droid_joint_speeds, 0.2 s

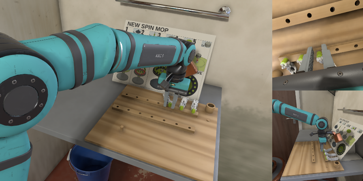R joints 23 13 93 0 73 -19, 726 -279 47, 0 0 -100, 7 100 0, 20. Camera 53 -305 545, 80 20 -56, 28 -96 7

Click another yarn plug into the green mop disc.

[-0.02, 0.08, -0.10, 0.00, 0.02, 0.02, 0.83]
